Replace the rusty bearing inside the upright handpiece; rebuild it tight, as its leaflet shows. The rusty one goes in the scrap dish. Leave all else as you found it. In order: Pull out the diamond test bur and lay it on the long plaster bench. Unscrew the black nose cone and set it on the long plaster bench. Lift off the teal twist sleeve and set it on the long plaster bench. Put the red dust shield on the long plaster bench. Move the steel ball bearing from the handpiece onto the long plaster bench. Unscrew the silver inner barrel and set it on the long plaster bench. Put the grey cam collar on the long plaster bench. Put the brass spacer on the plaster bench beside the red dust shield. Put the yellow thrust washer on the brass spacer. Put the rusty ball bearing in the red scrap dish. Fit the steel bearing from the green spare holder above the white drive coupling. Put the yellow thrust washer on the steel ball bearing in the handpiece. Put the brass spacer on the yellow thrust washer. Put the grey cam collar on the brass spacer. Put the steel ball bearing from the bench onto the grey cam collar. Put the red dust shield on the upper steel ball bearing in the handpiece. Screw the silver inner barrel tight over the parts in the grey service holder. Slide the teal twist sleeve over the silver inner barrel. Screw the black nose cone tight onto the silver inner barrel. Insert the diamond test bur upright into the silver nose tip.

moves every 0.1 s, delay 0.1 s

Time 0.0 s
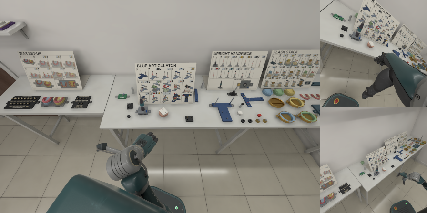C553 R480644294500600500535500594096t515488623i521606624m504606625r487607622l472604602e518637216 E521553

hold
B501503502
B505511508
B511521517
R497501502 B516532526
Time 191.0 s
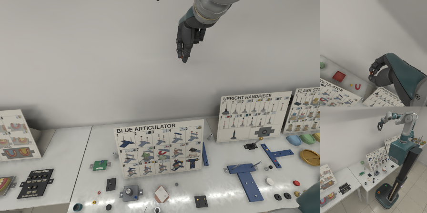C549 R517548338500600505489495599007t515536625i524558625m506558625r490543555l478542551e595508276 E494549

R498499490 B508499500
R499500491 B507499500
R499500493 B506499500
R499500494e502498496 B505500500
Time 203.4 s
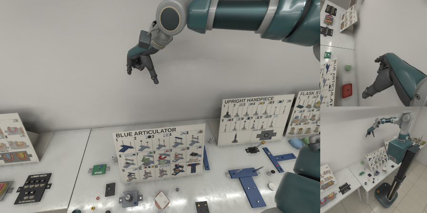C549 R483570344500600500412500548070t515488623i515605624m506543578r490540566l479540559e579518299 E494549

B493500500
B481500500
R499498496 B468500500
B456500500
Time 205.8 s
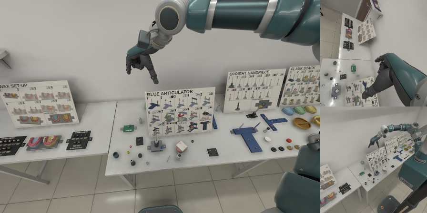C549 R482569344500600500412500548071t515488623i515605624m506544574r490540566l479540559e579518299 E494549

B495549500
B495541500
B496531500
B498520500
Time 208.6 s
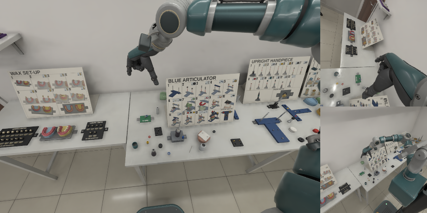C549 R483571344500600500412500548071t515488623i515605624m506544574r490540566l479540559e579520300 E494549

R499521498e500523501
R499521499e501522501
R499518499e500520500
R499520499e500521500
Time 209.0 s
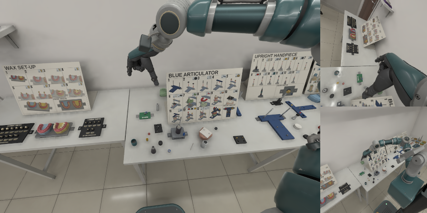C549 R483572344500600500412500548071t515488623i515605624m506544574r490540566l479540559e579519300 E494549

R499520498e500522500
R499520498e501523500
R499521499e501523501
R499520499e500521501
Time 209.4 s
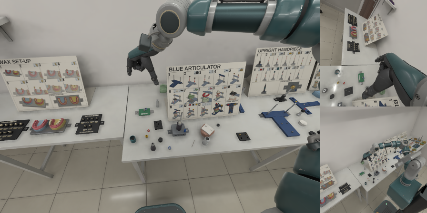C549 R483571344500600500412500548071t515488623i515605624m506544574r490540566l479540559e579518299 E494549

R499519499e500520500
R499519498e500521500
R499520499e500522501
R499520499e500522501
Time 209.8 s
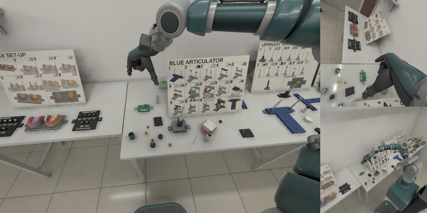C549 R483571344500600500412500548071t515488623i515605624m506544574r490540566l479540559e579520300 E494549

R499520499e500522500
R499518498e500522500
R499513499e500519499
R499508499e500512500
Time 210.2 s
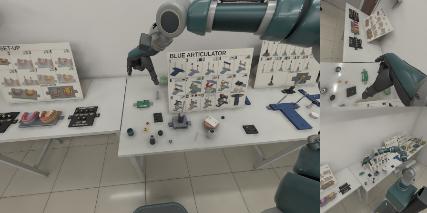C549 R483570344500600500412500548071t515488623i515605624m506544574r490540566l479540559e579519299 E494549

Re500505500
hold
hold
hold
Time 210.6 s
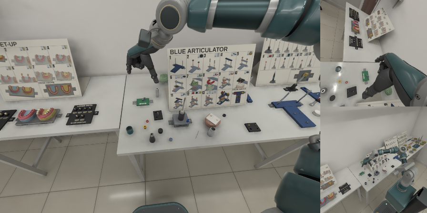C549 R483569344500600500412500548071t515488623i515605624m506544574r490540566l479540559e579518299 E494549

R498504503500501500500t500504501i500491501
R497508508500502500500t500510501i500485501
R496514516500503500500t500512501i500484497
R495520523500504500500t500512500i500487490
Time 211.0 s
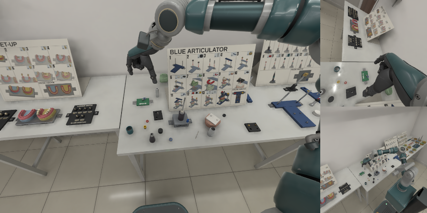C549 R482571347500600500413500549059t515495624i515593625m506544574r490540566l479540559e578518300 E494549

R494529527500505500500t500510495i501487483
R493537529501505500500t500512488i501489486e484515515
R494542529501505500500t501512483i501490492e483517515
R494544527501505500500t501509486i501490498e483520515
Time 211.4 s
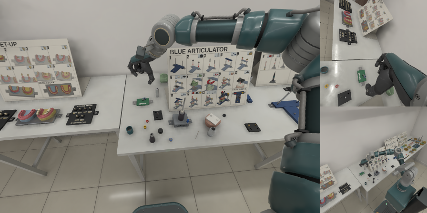C549 R480585359500600500417500555035t515510617i516576608m506544574r490540566l479540559e572524306 E494549

R495546524501504500500t501511492i501495500e484523515
R495546522501504500500t501510497i501495500
R496545519501504500500t500501500
R496544515501503500500t500500499i501495499m500500498r500501498l500500499
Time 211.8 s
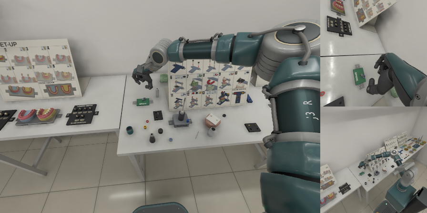C549 R478605369500600500420501561018t517523606i517569608m506544574r490540566l479540559e565533312 E494549

R497536510501502500500t500500501i500499500m500499500r500501500l500499500e488520508
R498528506t500503500r500500501e490513505
R499521502t500504500e494513504
R499517499t500501500i500499500e496511503
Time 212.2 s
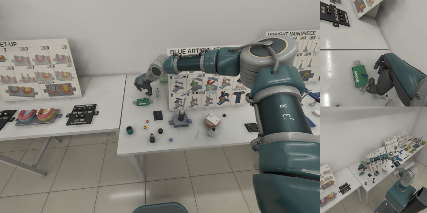C549 R477621374501600500422500562016t517524607i518567608m506543574r490540566l478539559e560542316 E494549

R500511499t500503499i500497499m500500499r500500498l501501499
R499508499t501501500i499500500m500501500r500500499l501500500
R499504499t501502500i500502500
Rr500500501l500500501
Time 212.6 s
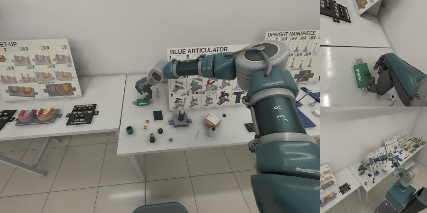C549 R477625374500600500422500563014t517526606i517566607m506543573r490540565l479539559e559544316 E494549

Ri500501500m500500501
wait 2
R500502499
R500505499
R500507498
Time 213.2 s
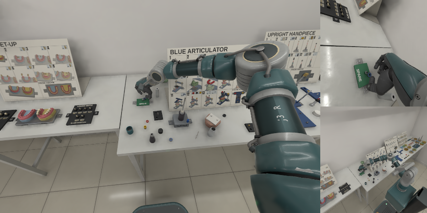C549 R477625374500600500422500562014t518527606i517568607m506544574r490540566l479539560e559544316 E494549

R499506498
R499506498
R500505499
R500506499
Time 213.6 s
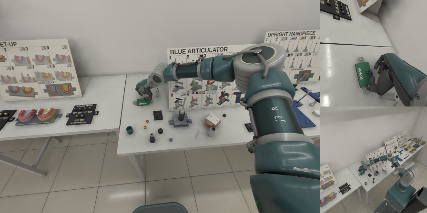C549 R477628374500600500422500562014t518527606i517568607m506544574r490540566l479539560e559546316 E494549

R499506499
R499505499
R499503499
R500502499
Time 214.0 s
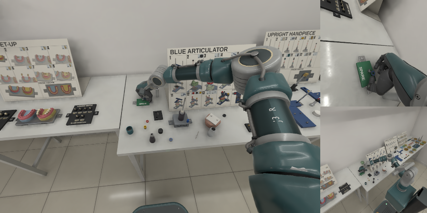C549 R477630374500600500422500562014t518527606i517568607m506544574r490540566l479539560e558548316 E494549

R500502499
Rt500503500i500498500
Rt500505500i501495500
hold
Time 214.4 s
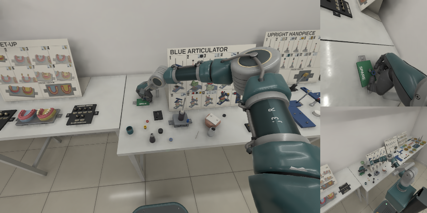C549 R477631374501600501422500563012t518528606i517567607m506544574r490540566l479539560e558548317 E494549

Ri501495500
R499501498i499500500
hold
Rt500502501
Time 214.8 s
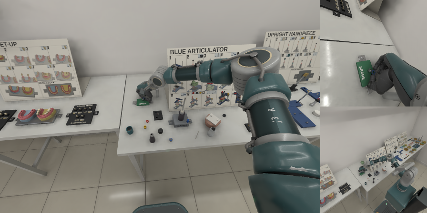C549 R477631374501600501422500563006t517532606i518564608m506544574r490540566l479539560e558548317 E494549

Rt500502501
Rt500503501
hold
Rt500502500
hold
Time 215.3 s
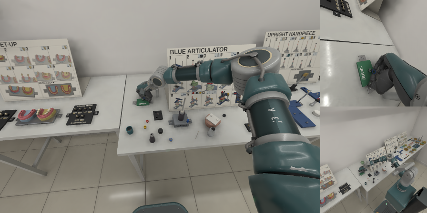C549 R477631374501600500422500563004t517535606i518564608m506544574r490540566l479539560e558548317 E494549

Rt500501500
Rt500501501
Rt500498500i500499499
Rt500499500i500497499m500500497r500500498l500500498
Rr500500497
Rm500500497l501500497
